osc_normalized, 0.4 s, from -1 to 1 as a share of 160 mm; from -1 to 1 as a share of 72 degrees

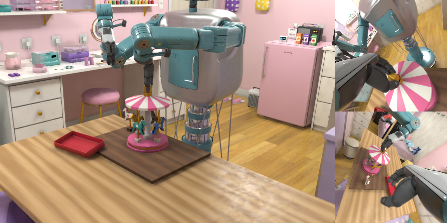R 503 -79 297, 0 0 -100, 55 84 0, 46, tips 15 16 125, 24 77 125, 6 77 125. L 539 205 245, -1 0 -100, 69 73 0, 20, tips 15 -31 124, 23 -65 125, 7 -66 124. Base. Camera 1366 1157 587, -66 -68 -33, -72 69 2

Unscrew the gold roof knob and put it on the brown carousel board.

[0.000, 0.000, 0.000, 0.000, 0.000, 0.000, 0.03, 0.000, 0.000, 0.000, 0.000, 0.000, 0.000, 0.000, 0.000, 0.000, -0.004, 0.006, -0.006, 0.004, -0.003, 0.588, 0.90, 0.002, -0.002, 0.000, 0.006, 0.003, 0.002, -0.005, 0.006, 0.000, 0.000, 0.000, 0.000]
